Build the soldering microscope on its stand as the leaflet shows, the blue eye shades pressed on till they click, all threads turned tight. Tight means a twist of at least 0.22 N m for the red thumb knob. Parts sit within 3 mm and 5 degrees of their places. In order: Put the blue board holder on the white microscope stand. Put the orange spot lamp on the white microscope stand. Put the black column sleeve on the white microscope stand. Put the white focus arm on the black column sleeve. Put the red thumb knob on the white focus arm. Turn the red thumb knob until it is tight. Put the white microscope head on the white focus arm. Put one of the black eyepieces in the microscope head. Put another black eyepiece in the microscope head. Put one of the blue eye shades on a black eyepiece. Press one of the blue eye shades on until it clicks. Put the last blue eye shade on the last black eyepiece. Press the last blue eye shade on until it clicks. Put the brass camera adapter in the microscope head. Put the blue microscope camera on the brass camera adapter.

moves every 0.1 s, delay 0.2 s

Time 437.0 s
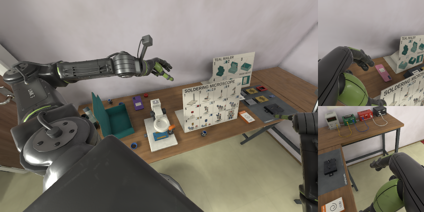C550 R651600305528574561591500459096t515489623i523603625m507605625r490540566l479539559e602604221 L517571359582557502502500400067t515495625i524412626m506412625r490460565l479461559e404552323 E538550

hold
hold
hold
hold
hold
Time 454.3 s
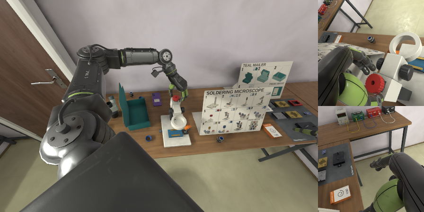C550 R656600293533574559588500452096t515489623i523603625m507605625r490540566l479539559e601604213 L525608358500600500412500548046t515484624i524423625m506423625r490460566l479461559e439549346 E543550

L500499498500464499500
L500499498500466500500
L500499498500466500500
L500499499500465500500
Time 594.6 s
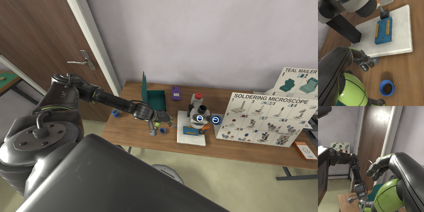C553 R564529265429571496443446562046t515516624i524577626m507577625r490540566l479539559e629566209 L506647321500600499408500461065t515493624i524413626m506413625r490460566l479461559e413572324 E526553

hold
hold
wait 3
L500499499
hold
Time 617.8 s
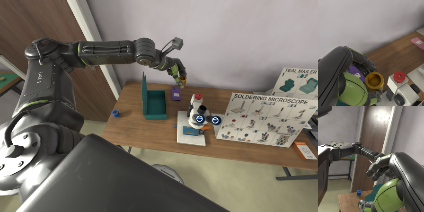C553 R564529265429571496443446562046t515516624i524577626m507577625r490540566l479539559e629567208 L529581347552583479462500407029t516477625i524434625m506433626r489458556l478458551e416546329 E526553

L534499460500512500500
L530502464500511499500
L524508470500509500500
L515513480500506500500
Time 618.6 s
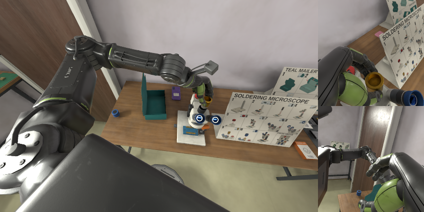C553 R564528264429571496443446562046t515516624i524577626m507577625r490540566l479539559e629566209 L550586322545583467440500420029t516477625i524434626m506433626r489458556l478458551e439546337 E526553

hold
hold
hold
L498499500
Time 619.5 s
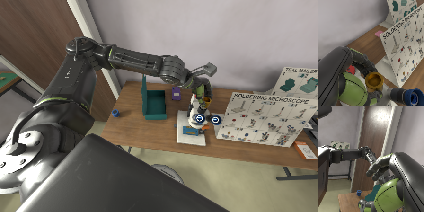C553 R564528265429571496443446562046t515516624i524577626m507577625r490540566l479539559e629566209 L550587322545583467440500420029t515477624i524434626m506433626r489458556l478458551e439547337 E526553

L500502500501500501500
L501506501502500502500
L501508501
L500507500
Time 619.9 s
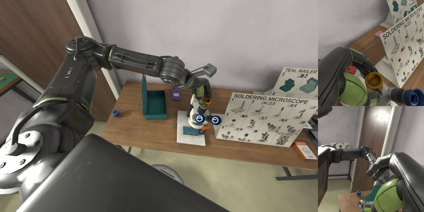C553 R564529264429571496443446562046t515516624i524577626m507577625r490540566l479539559e629567209 L550588322544583467440500420029t515477624i524434626m506433626r489458556l478458551e439547337 E526553

L498504500
hold
hold
hold
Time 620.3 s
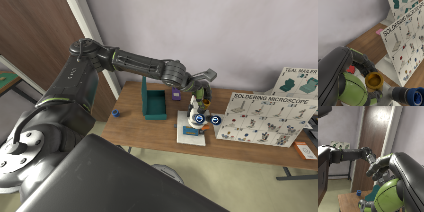C553 R564529265429571496443446562046t515516624i524577626m507577625r490540566l479539559e629567209 L551591323543584468440500420029t515477624i524434626m506433626r489458556l478458551e440548338 E526553

L499501499501500500500
L499505499
L499506499501500501500
L499505499
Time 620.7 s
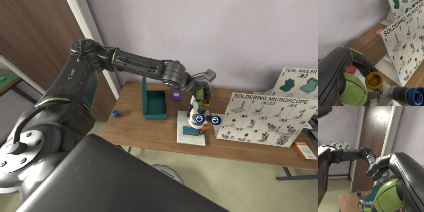C553 R564529264429571497443446562046t515516624i524577626m507577625r490540566l479539559e629567209 L550592323543585469440501420029t515477624i524433626m506433626r489458556l478458551e440548338 E526553

hold
L498500500t500482496
hold
hold
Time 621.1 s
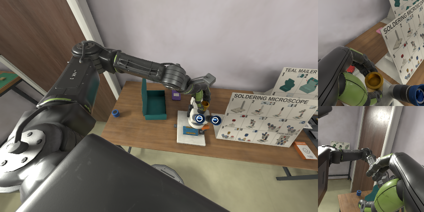C553 R564529264429571496443446562046t515516624i524577626m507577625r490540566l479539559e629567209 L550594323542585469440501420029t515477624i524433626m506433626r489458556l478458551e441550338 E526553

Lt500491498i499505499m500504499
L499499500t501500500i500501500m500501500
Lt500502500i500498500m500498500
L498498499t500504500i500496500m500496500
Lt500509500i500487500m500488500r500501502l500501502
L498495500t500520499i500477499m500478499r500501504l500502504
L495487502t500517500i499480500m500480500l500501503
L492478504t500510500r500501506l501502503
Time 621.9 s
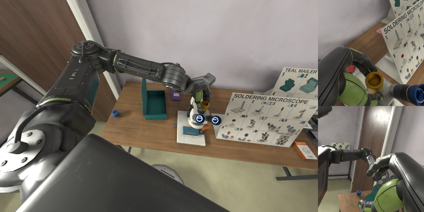C553 R564529265429571496443446562046t515516624i524577626m507577625r490540566l479539559e629567209 L550594323542585469440501420040t515483625i525427626m506427626r490458557l478459552e441550338 E526553

L491467505m500496500l501502503e489480497
L492458504r500501505l501501503e491474496
L495453502r500500502e496472495
L498451500r500500501l501500501
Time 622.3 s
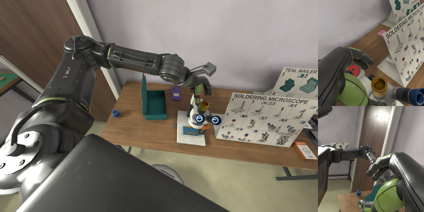C553 R564529264429571496443446562046t515516624i524577626m507577625r490540566l479539559e629567209 L548587324542585469440501420076t515499625i524407626m506408626r490459563l478461556e437544337 E526553

L500455499l500499501
L500461499
L499470500
L498478500
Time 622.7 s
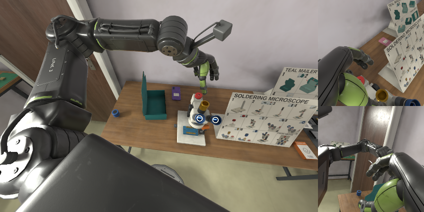C553 R564528265429571497443446562046t515516624i524577626m507577625r490540566l479539559e629566209 L547564325543585469440501420077t515499625i524407626m506407626r490460565l479461559e437533335 E526553

L498488499
hold
L499499500
hold
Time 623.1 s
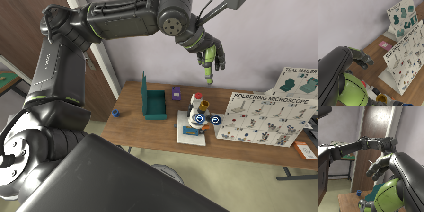C553 R564528265429571496443446562046t515516624i524577626m507577625r490540566l479539559e629566209 L547554325543585469440501420077t515499625i524407626m506407626r490460566l478461559e437529334 E526553

hold
hold
L499499498
L500498498500501499500
L500497498499502498500e501509503
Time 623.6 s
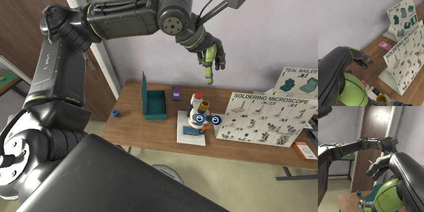C553 R564528265429571496443446562046t515516624i524577626m507577625r490540566l479539559e629566209 L547554325543585469440501420077t515499625i524407626m506407626r490460566l478461559e437529334 E526553

L501496498499503498500e502512504
L501495499499504498500e503514504
L501495499498504497500e502519505
L500494499497504496500e503522505
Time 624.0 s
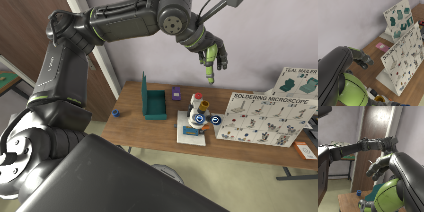C553 R564529265429571497443446562046t515516624i524577626m507577625r490540566l479539559e629566209 L548553324543584467437502422077t515499625i524407626m506407626r490460566l478461559e438532335 E526553

L499493500498504496500e503521504
L498493502498504495500e502526504
L497493505497504494500e501529503
L494494508496503494500e501530502
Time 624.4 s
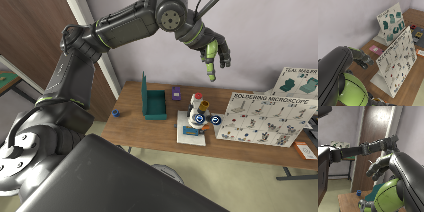C553 R564529265429571496443446562046t515516624i524577626m507577625r490540566l479539559e629567209 L548551325546580461433503426077t515499625i524407626m506407626r490460566l478461559e439540337 E526553

L492495511496503493500e500534500
L489494514496502492500e498535498
L486497518496501493500e497537496
L482500522496501493500e497537494
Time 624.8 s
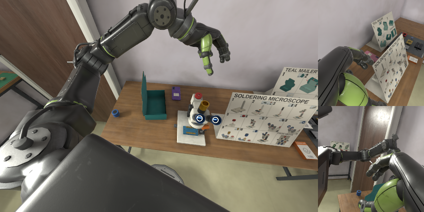C553 R564528264429571497443446562046t515516624i524577626m507577625r490540566l479539559e629566209 L546548329551573455430506429077t515499625i524407626m506407626r490460566l478461559e439553337 E526553

L479504525496500493500e494540491
L475507528496498492500e495538489
L470511530496497493500e492539486
L465516531496496493500e491538483
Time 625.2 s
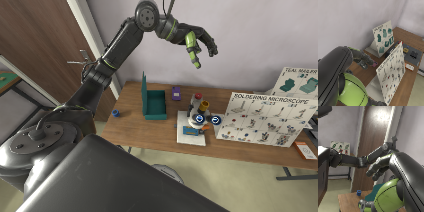C553 R564529264429571496443446562046t515516624i524577626m507577625r490540566l479539559e629567208 L538549339559564451430509429077t515499625i524407626m506407626r490460566l478461559e438570335 E526553

L461520531496494494500e489536480
L456526531496493495500e488535477
L452530530496493496500e487533475
L448534527497492497500e485531472
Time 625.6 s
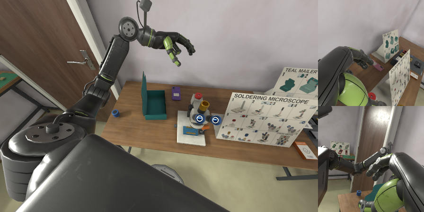C553 R564528264429571497443446562046t515516624i524577626m507577625r490540566l479539559e629566209 L525556352568555451436511424077t515499625i524407626m506407626r490460566l478461559e433587327 E526553

L445536522497491498500e484528470
L441538518497491499500e483525469
L439539514498491500500e483522468
L438539508498490501500e482518467
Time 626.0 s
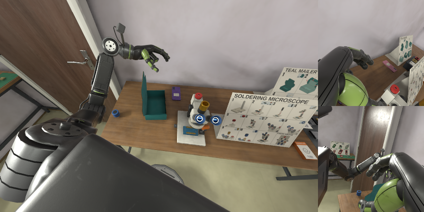C553 R564529264429571497443446562046t515516624i524577626m507577625r490540566l479539559e629567208 L499573365577549459449510415077t515499625i524407626m506407626r490460566l478461559e426601314 E526553

L437539503498490502500e482515467
L438536498499491503500e482511468
L440533493499492504500e483508469
L441530490499492504500
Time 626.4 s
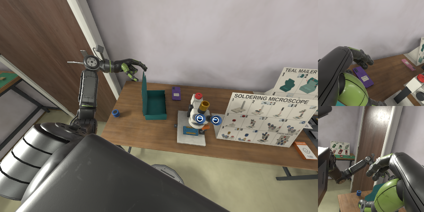C553 R564528265429571497443446562046t515516624i524577626m507577625r490540566l479539559e629567209 L475588369582549469461507408077t515499625i524407626m506407626r490460566l478461559e418610299 E526553

L443526487499492505500
L447522484499493505500
L452518483500494505500
L456515483500494505500
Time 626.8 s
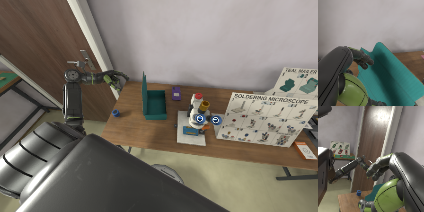C553 R564529265429571496443446562046t515516624i524577626m507577625r490540566l479539559e629567209 L445604364582554480474503403077t515499625i524407626m506407626r490460566l478461559e411613285 E526553

L461512483500495505500
L466509484500496505500
L471506485500497505500
L477504488499497504500
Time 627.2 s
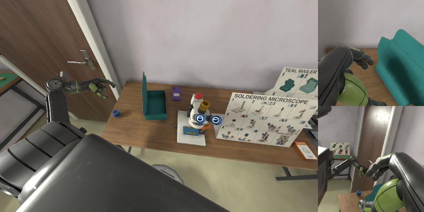C553 R564529265429571496443446562046t515516624i524577626m507577625r490540566l479539559e629567209 L428610358580559487482502402077t515499625i524407626m506407626r490460566l478461559e406612275 E526553

L483503491499498503500
L488501493500499502500
L494500496
L498500498
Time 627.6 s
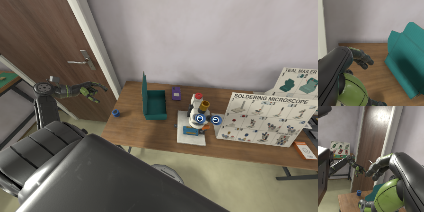C553 R564529265429571496443446562046t515516624i524577626m507577625r490540566l479539559e630567209 L416613353576564490487500401077t515499625i524407626m506407626r490460566l478461559e403611270 E526553

hold
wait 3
L501498499
L502498499
hold
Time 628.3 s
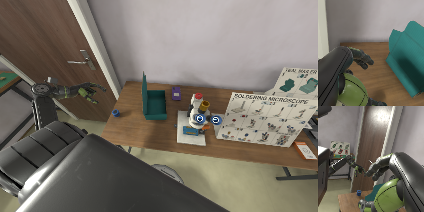C553 R564529265429571496443446562046t515516624i524577626m507577625r490540566l479539559e629567209 L415613352576564490487500401077t515499625i524407626m506407626r490460566l478461559e403611269 E526553

hold
hold
L500509500
L500520500
L501530500
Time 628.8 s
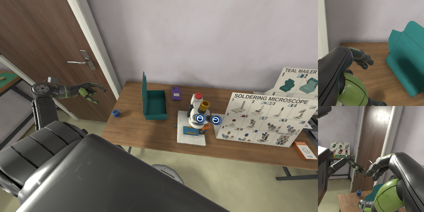C553 R564529265429571496443446562046t515516624i524577626m507577625r490540566l479539559e629567209 L416613352576564490487500401077t515499625i524407626m506407626r490460566l478461559e403611269 E526553

L501536500
L500540499
L500541499
L500539500
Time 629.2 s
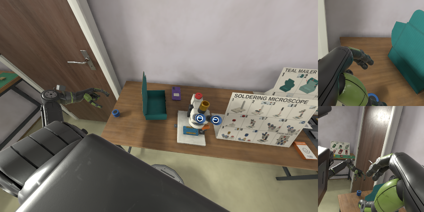C553 R564529265429571496443446562046t515516624i524577626m507577625r490540566l479539559e629567209 L416626352576564490487500401077t515499625i524407626m506407626r490460566l478461559e406614268 E526553

L500533500
L500525500
L500517499
L500509499
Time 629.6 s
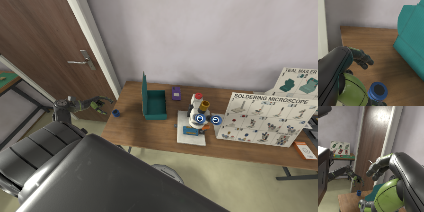C553 R564529265429571497443446562046t515516624i524577626m507577625r490540566l479539559e629567209 L415643352576564490487500401077t515499625i524407626m506407626r490460566l478461559e410617267 E526553

hold
hold
hold
L506506499t500496500i500503500m500505500
L511513498
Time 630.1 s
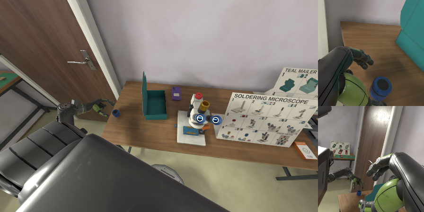C553 R564529265429571496443446562046t515516624i524577626m507577625r490540566l479539559e629567209 L415648352576564490487500401077t515499625i524407626m506407626r490460566l478461559e411617268 E526553

L512515497t500496500i500503500m501505500
L512514498t499496500i500503500m501505500
L511512498t499496500i500503500m500505500
L508509499t500496500i500503500m500505500
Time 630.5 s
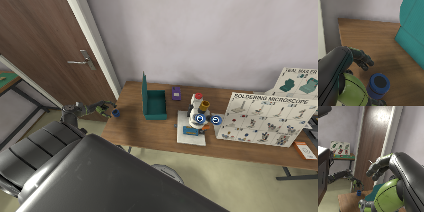C553 R564529265429571496443446562046t515516624i524577626m507577625r490540566l479539559e629567209 L419653351576564490487500401069t516495625i524410626m506412626r490460566l478461559e413619267 E526553

L505505499t500496500i500503500m500505500
Lt500496500i500503500m500505500
Lt500496500i500503500m500506500
Lt500496500i500503500m500506500
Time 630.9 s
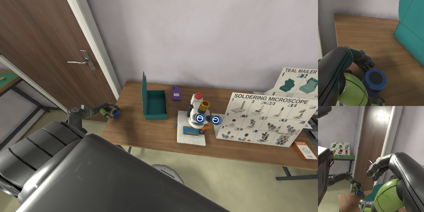C553 R564529265429571496443446562046t515516624i524577626m507577625r490540566l479539559e629567209 L423657351576564490487500401059t515491625i523414626m506419626r490460566l478461559e416621266 E526553

Lt500496500i500504500m500506500
Lt500496500i500504500m500500499
Lt500496500i500504500
Lt500501500i500505500
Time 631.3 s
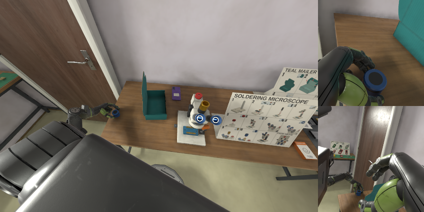C553 R564529265429571496443446562046t515516624i524577626m507577625r490540566l479539559e629567209 L423657351576564490487500401050t515486625i523417626m506425626r490460566l478461559e416621266 E526553

Li500505500
Li500506500
Li500506500
Li500506500
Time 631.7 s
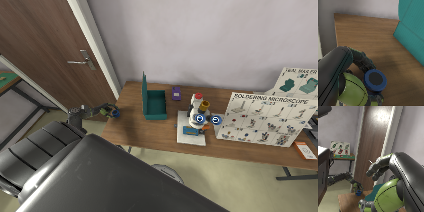C553 R564529265429571496443446562046t515516624i524577626m507577625r490540566l479539559e629567209 L423657351576564490487500401046t515485625i523424626m506424625r490460566l478461559e416621266 E526553

Lt500495499i500503499m500501500
Lt501488498i500504498m500504499r500500498l501500499
Lt501482497i499507498m500507498r500500497l501500497
Li499509498m500506499
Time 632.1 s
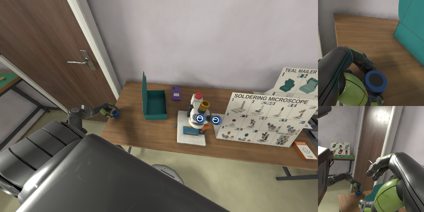C553 R564529265429571496443446562046t515516624i524577626m507577625r490540566l479539559e629567209 L423657351576564490487500401044t515486624i524429626m506424625r490460566l478461559e416621266 E526553

Lt502484498i499512498m499507499r500500497l501499498
Lr500500497l501499498
Ll500500498
L500498500t502483497r500499497l500500498
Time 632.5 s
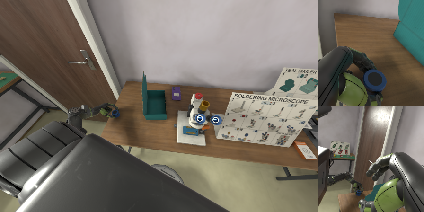C553 R564529265429571496443446562046t515516624i524577626m507577625r490540566l479539559e629567209 L423657351576564490487500401039t515482624i524429625m506427625r490460562l479460556e416621266 E526553

L500489499
L500477499i498510498r500499497l500499498
L500464499
L500454499
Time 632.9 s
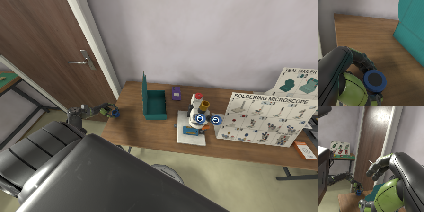C553 R564529265429571496443446562046t515516624i524577626m507577625r490540566l479539559e629567209 L423655351576564490487500401039t514483624i524429625m506427625r490459559l479460554e416620266 E526553

L503449497r500499499l500499499
L506449494500501500500
L513453486500503499500
L521459478500505499500r500499499
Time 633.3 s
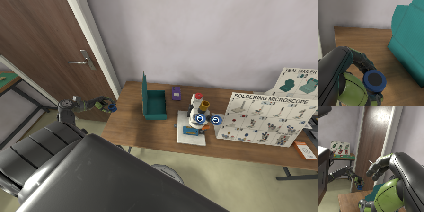C553 R564529265429571496443446562046t515516624i524577626m507577625r490540566l479539559e629567209 L423637350576565490487500401039t514483624i523429626m506427625r490459557l478459552e412618263 E526553

L528467471500506499500
L532474467500507499500
L534478466500507500500
L534480466500507500500
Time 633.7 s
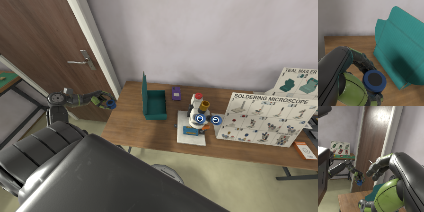C553 R564529265429571496443446562046t515516624i524577626m507577625r490540566l479539559e629567209 L432619341575565486481500402039t514483624i523429626m506427625r490457556l478458551e410618258 E526553

L535480468500508499500
L537479471499508499500
L538476484499509499500
L538472499500511499500
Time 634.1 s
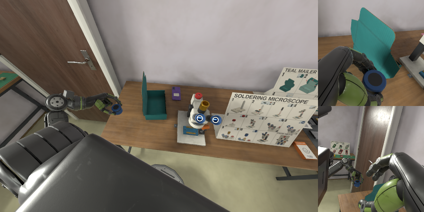C553 R564529265429571496443446562046t515516624i524577626m507577625r490540566l479539559e629567209 L447610327573565478471501404039t514483624i523429626m506427625r490457556l478458551e412618251 E526553

L540473511500510499500
L542476517500509500500e496495552
L545479516500508500500e501494552
L547480513500506499500e505493549
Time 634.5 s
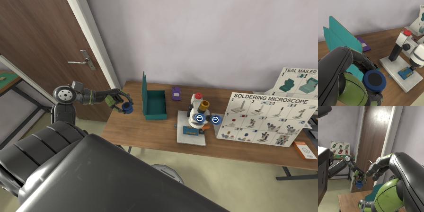C553 R564529265429571497443446562046t515516624i524577626m507577625r490540566l479539559e629567209 L465599324569564467457500410039t514483624i523429626m506427625r490457556l478458551e410617262 E526553

L548481508501506499500e509493547
L549481504501506499500e514492545
L549481499501506500500e519491543
L549481495500506500500e525492541
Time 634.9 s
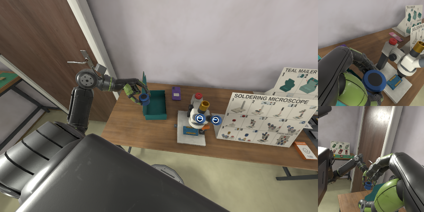C553 R564528265429571496443446562046t515516624i524577626m507577625r490540566l479539559e629567209 L486590329565564459447500415039t514483624i523429626m506427625r490457556l478458551e411614283 E526553

L548480490500506499500e530493538
L546480485501506499500e534493535
L545479482501506499500e538492533
L544477481500507499500e543490531
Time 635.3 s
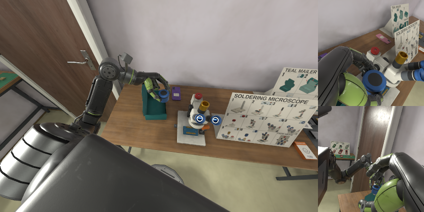C553 R564529265429571496443446562046t515516624i524577626m507577625r490540566l479539559e629567209 L507583327560564452438500421039t514483624i523429626m506427625r490457556l478458551e422610302 E526553

L545477490500507500500e547486529
L547478501501507500500e550482527
L549482506501508499500
L549488506500508499500
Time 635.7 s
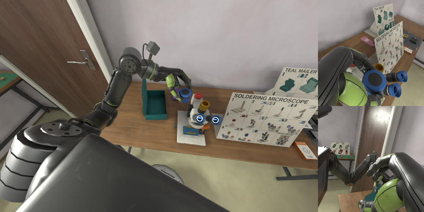C553 R564529265429571496443446562046t515516624i524577626m507577625r490540566l479539559e629567209 L527574320555564446430500428039t514483624i523429626m506427625r490457556l478458551e440605316 E526553

L539503505500506499500
L526519504501504499500
L512525502
L502521501
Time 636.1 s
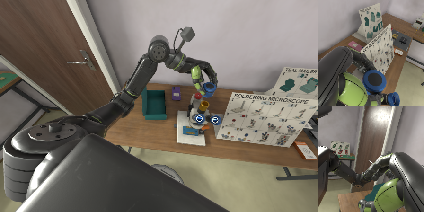C553 R564529265429571496443446562046t515516624i524577626m507577625r490540566l479539559e628567209 L547571322548564440422500437039t514483624i523429626m506427625r490457556l478458551e458599322 E526553

L498512500
L499504500
L499500500t501483497m501507498
hold
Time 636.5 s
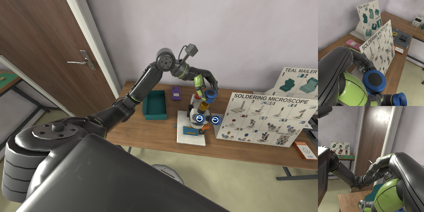C553 R563529264429571496443446562046t515516624i524577626m507577625r490540566l479539559e629566209 L551579323548564440421501438039t514483624i523429626m506427625r490457556l478458551e458604319 E526553

hold
hold
hold
L496498500
